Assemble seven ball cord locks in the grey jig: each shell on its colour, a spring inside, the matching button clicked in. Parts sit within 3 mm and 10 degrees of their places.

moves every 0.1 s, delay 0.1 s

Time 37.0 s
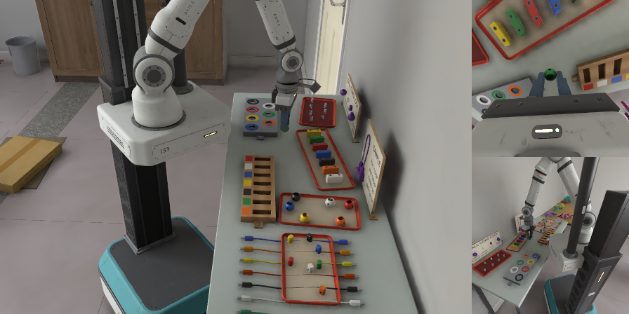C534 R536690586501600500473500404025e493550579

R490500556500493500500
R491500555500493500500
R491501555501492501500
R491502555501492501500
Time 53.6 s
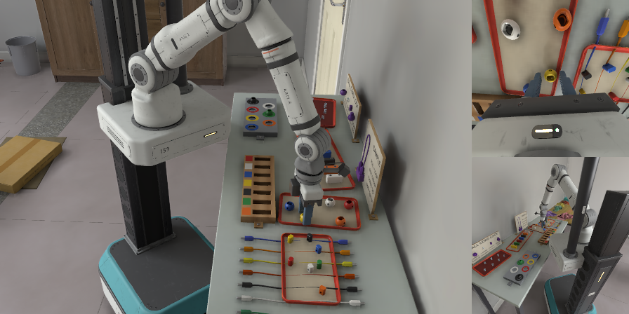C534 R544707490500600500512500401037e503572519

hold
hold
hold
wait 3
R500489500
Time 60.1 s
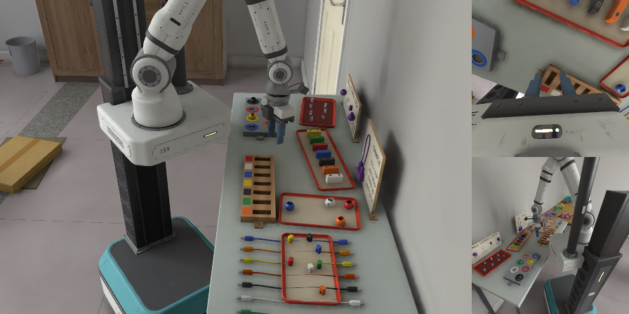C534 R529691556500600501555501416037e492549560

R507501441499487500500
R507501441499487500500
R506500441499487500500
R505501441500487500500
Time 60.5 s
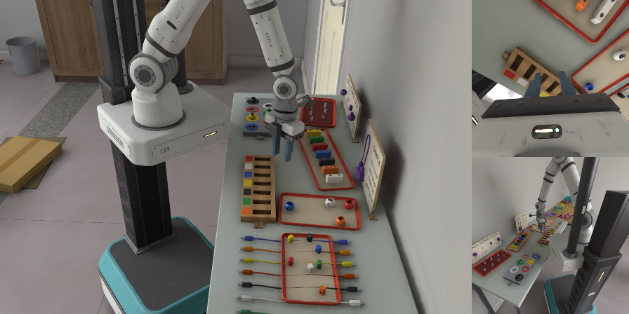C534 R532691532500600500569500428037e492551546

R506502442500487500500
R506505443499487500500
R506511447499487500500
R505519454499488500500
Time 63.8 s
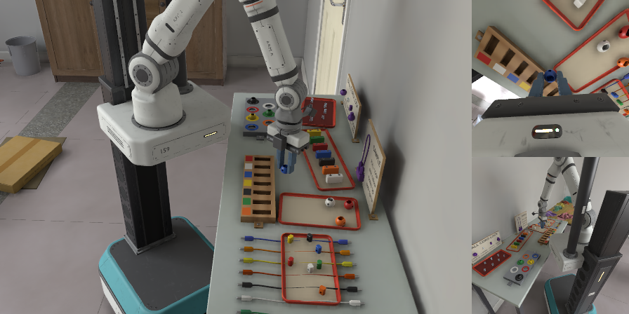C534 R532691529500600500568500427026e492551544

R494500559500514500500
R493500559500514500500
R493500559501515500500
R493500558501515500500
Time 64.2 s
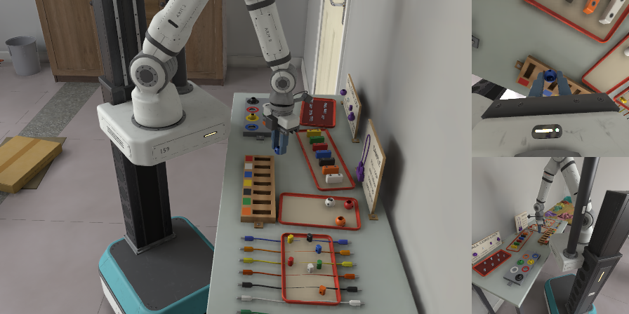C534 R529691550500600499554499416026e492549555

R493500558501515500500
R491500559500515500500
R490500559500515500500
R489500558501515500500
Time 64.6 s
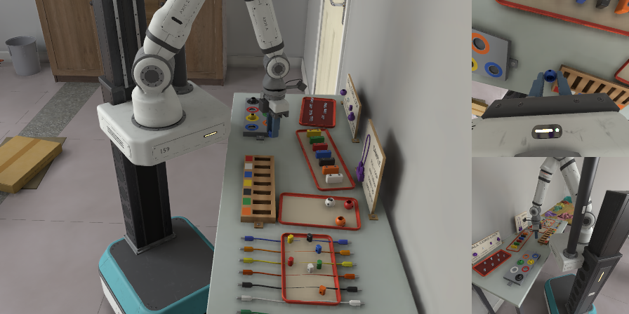C534 R525691577500600499532499405026e490548572

R488500557501515500500
R483501555501515500500
R477503552501514500500
R475513543501514500500
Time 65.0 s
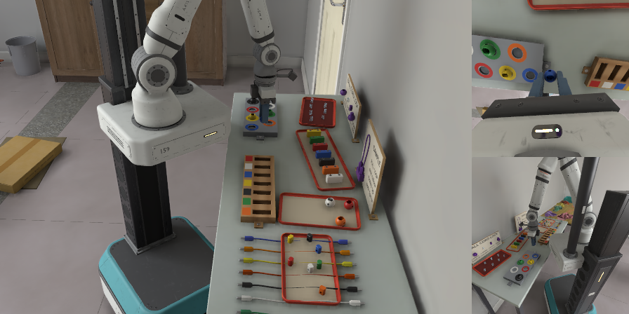C534 R518692599500600499512499401026e486548585

R478524533501514500500
R486529518500511500500
R495525506500507500500
R500514500
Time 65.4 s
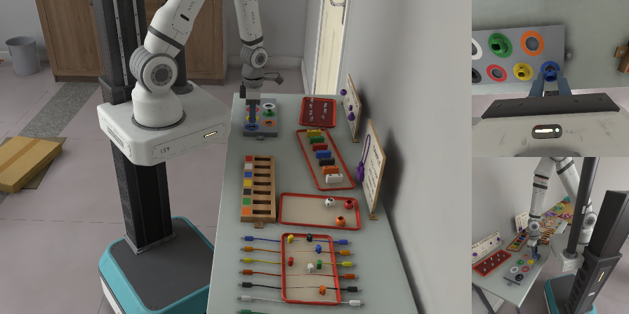C534 R511702608500600499496499400026e491554596

R501505500
hold
hold
R499503500500498500500
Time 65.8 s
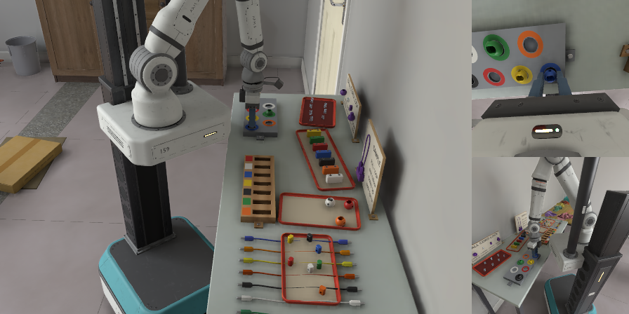C534 R511703608500600500495500400026e493555597

R499506500500497500500
R499508500500497500500
R500507500500499500511
R500504500
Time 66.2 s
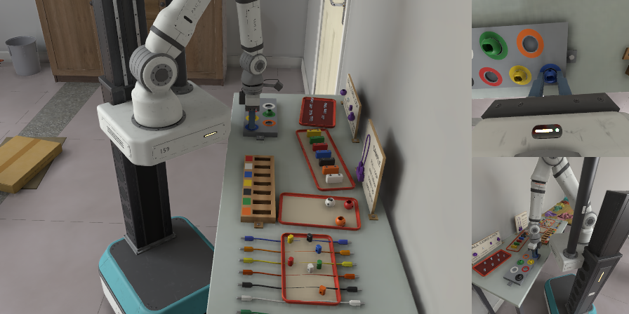C534 R511705608500600500499500400026e494556598

hold
hold
hold
hold
R500489500500499500500
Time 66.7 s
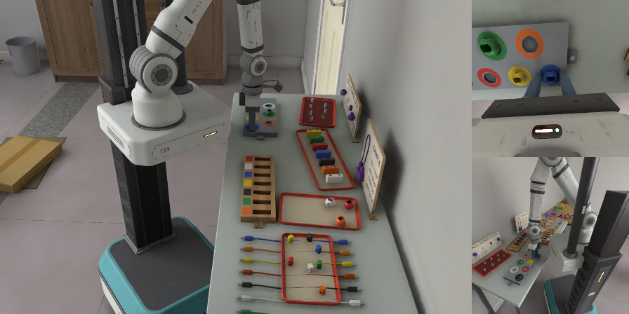C534 R511706608500600500498500400037e495557598

R501478498500497500500
R506468487500493500500
R513466474500490500500
R521474461500488500500
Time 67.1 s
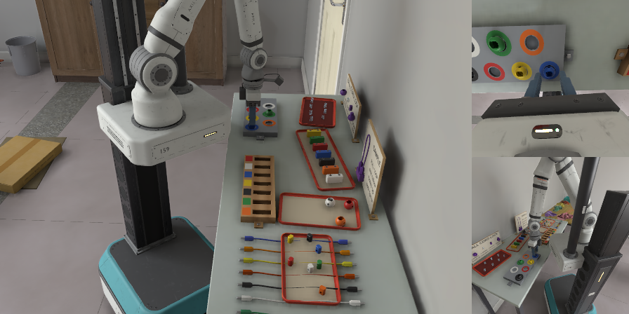C534 R513697605500600500505500400037e487549589

R525487452500487500500
R527496448500486500500
R527500446500486500500
R526501446500487500500
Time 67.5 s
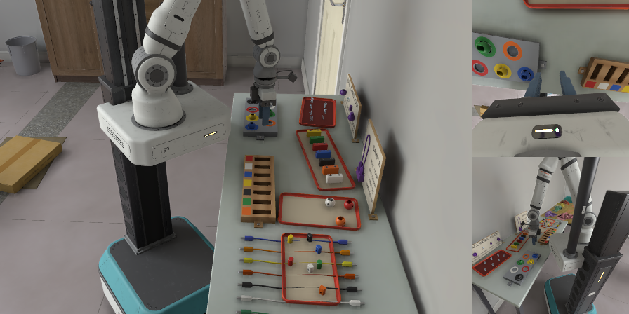C534 R523691585500600501524501403037e489548575

R527501446499487500500
R527501446499486500500
R527501446499486500500
R527501447499487500500
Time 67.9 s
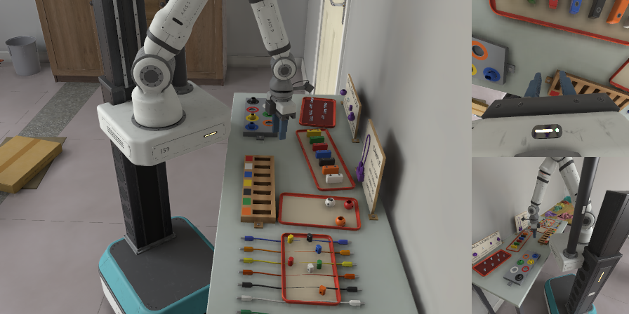C534 R534691563500600501542501409037e494550562

R526501447499487500500
R527501446500487500500
R527501446500486500500
R527501447499486499500
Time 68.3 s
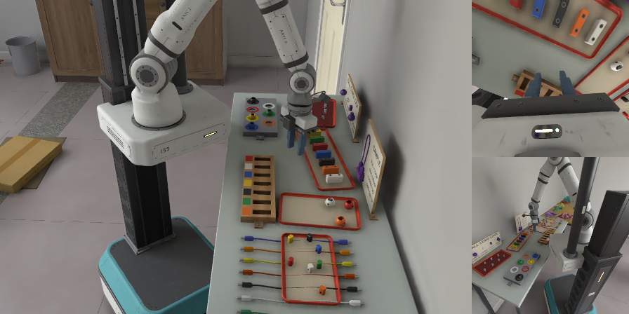C534 R545691541500600501559501419037e499555550

R526501448499487499500
R526502447500487500500
R526505447500487500500
R524512452499487500500
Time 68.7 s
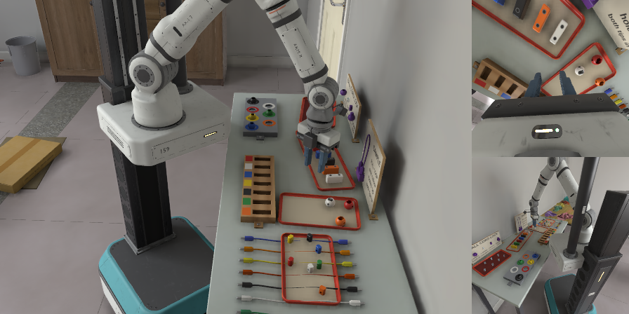C534 R557692520500600501573501432037e504562538

R520519460499488500500
R512524476499490499500
R504523492500493499500
R500514501
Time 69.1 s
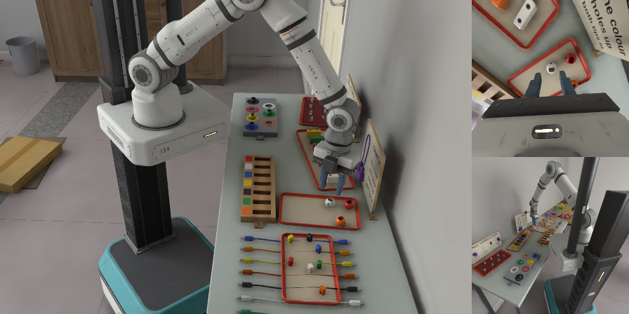C534 R564700506500600500583500445037e510572531

R500505501
hold
hold
R500505501
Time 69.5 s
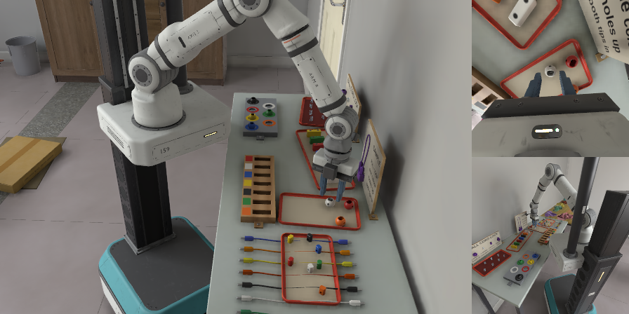C534 R564702506500600500584500446037e511572531

R501511501
R501514500
R500513500
R499508500
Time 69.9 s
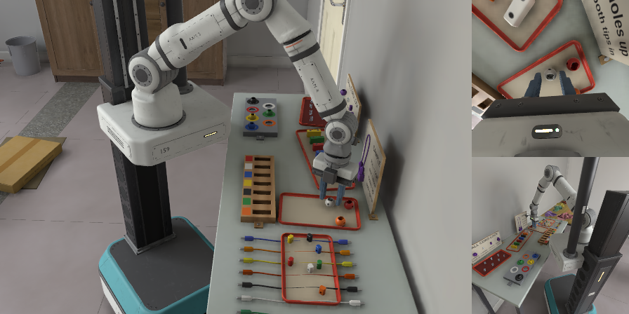C534 R564707506500600500584500446037e513576530

hold
hold
R500500500500500500484
hold
hold
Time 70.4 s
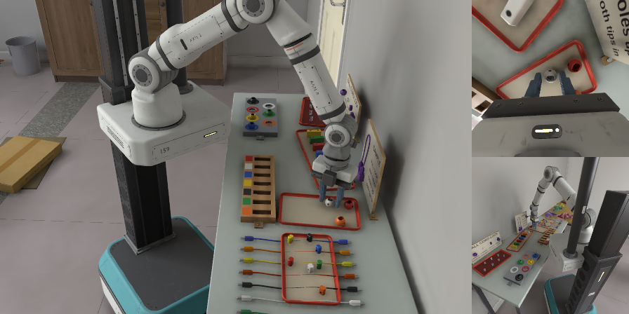C534 R564708506500600500584500446027e513576530

hold
hold
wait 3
R500489500
R500478502500501500500
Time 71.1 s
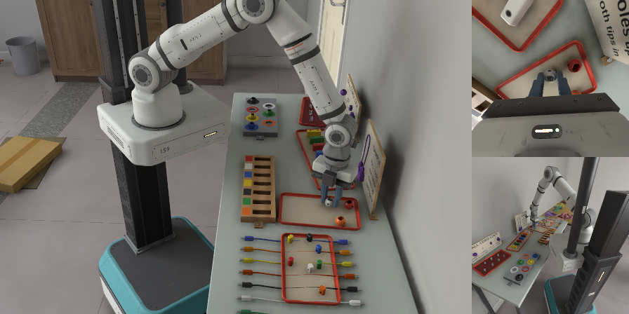C534 R564706506500600500584500446026e513575530

R497466511500505500500
R495463523500508500500
R492470538500510500500
R489483549500511501500
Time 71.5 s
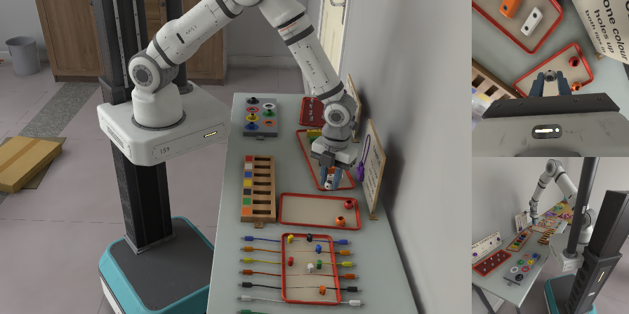C534 R562694512501600500579499439026e508567535

R487494555500511501500
R487498556500511500500
R487499557500511500500
R486500556501510500500
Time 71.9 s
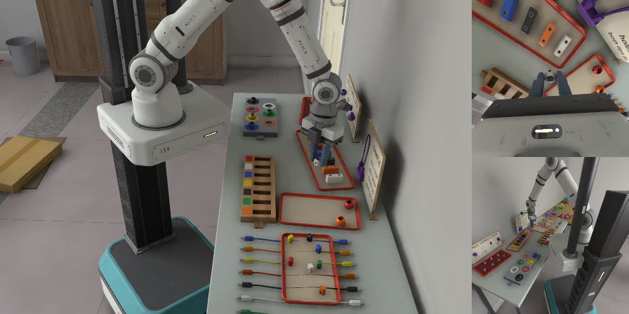C534 R556691538500600499567499426026e503558550

R486500556501510500500
R487500556500511500500
R487499557500511500500
R487500557501511500500
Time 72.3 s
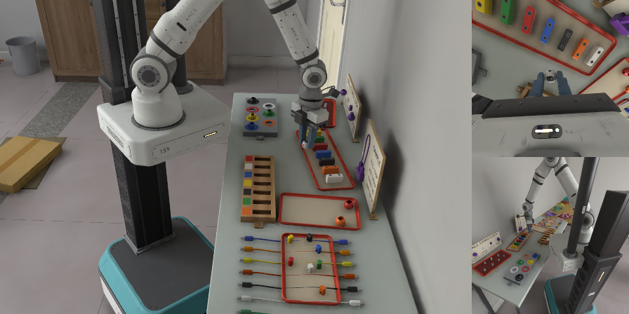C534 R551691558500600499557499418026e502556560

R486500556501511500500
R487500556501511500500
R487500557500511500500
R487500557500511500500
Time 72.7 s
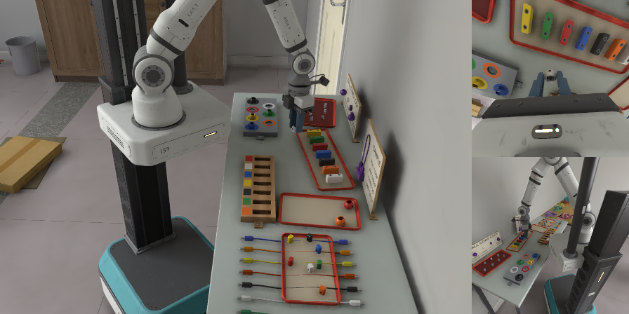C534 R544691584501600499541499409026e498553576

R487500556501511500500
R487500556501511500500
R487500556501511501500
R486500557500511501500
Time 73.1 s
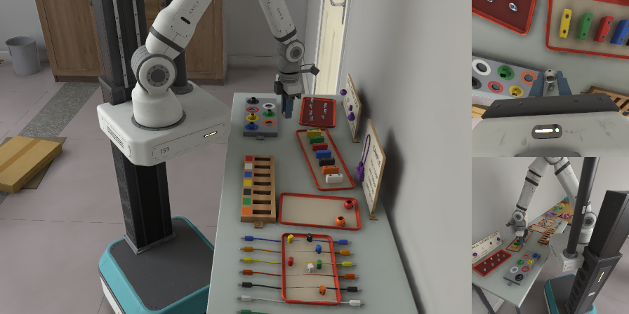C534 R538691608500600500526499404026e495554589

R487500557500511500500
R487501556501511500500
R487502556501511500500
R487505555501511500500
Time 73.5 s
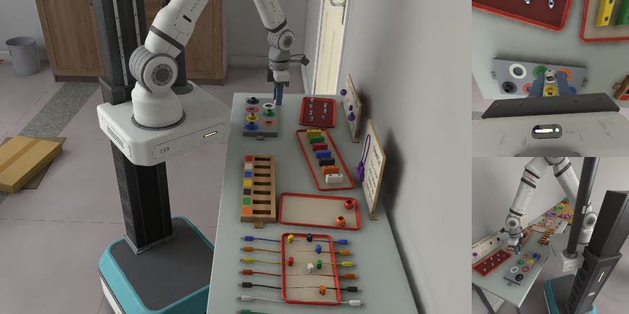C534 R533692628500600500513500401026e492556599

R488513550500510500500
R490522540500510500500
R495525523501508500500
R499523508501505500500
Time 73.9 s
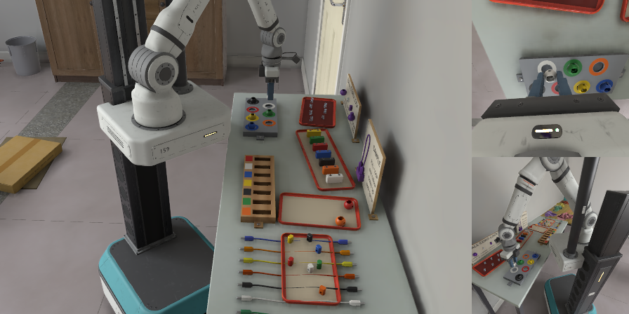C534 R528699648500600499497499400026e492564614

R501513500
R500505500
R500500500
hold
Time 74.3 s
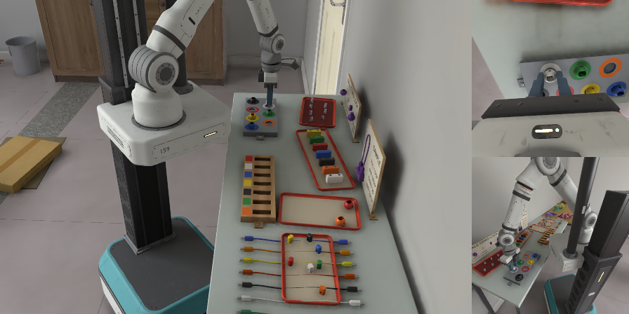C534 R528703648500600500495500400026e493566615

hold
hold
R500503500500501500500
R500506499
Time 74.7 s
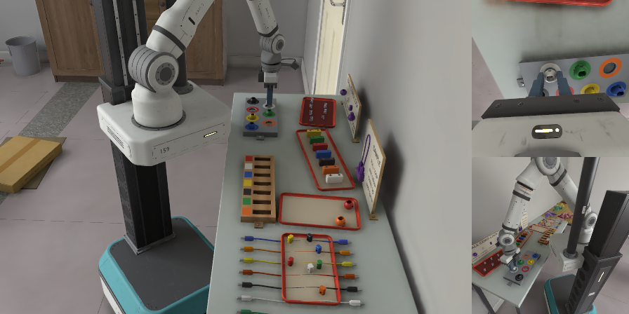C534 R528703648500600500495500400026e493566615

R500508499
R500507500500500500511
R500504500
R500502500
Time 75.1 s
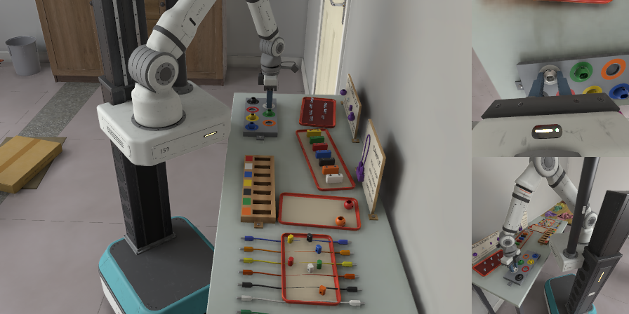C534 R528706648500600500494500400031e495568616

hold
hold
hold
hold
R500489500500501500500
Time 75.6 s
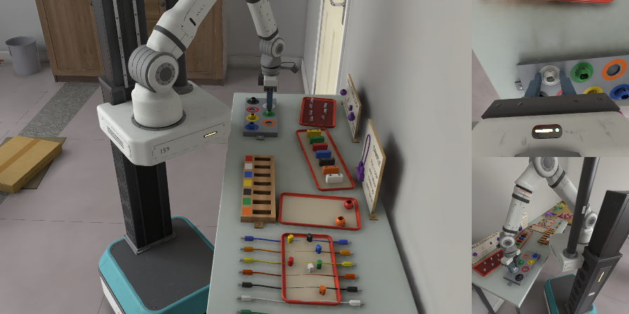C534 R528706648500600500494500400037e495568616

R501477498500502500500
R504467486500504500500
R507466471500506500500
R510476456500508500500
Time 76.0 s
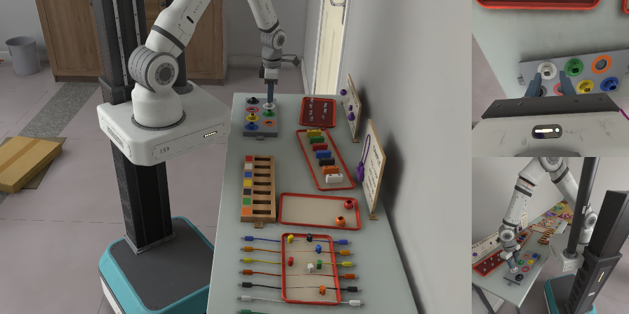C534 R530694642500600500489500401037e491560609

R512488446500508500500
R513496442500508500500
R514499442500508500500
R514500442499508500500
